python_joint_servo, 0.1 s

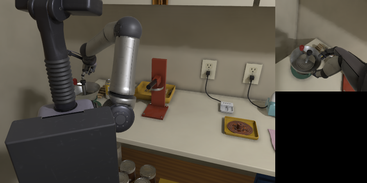R joints 169 16 20 116 -68 -31 104, 513 -88 254, 22 34 -92, 85 -53 1, 44, tips 12 11 104, 20 67 105, 6 68 105, -9 34 55. Torso joints 745. Base. Camera -572 -48 671, 86 -25 -44, -28 -96 -2
arm.servo_j([2.952, 0.279, 0.357, 2.027, -1.192, -0.540, 1.808])
arm.gripper.move(0.044)
arm.move_thumb(0.012, 0.011, 0.104)
arm.move_index(0.020, 0.067, 0.105)
arm.move_middle(0.006, 0.068, 0.105)
arm.move_ring(-0.009, 0.034, 0.055)
torso.move(0.745)
base.move(0.000, 0.000, 0.000)

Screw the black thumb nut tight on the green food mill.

arm.servo_j([2.958, 0.299, 0.363, 2.039, -1.205, -0.543, 1.810])
arm.move_index(0.020, 0.068, 0.106)
arm.move_middle(0.006, 0.068, 0.106)
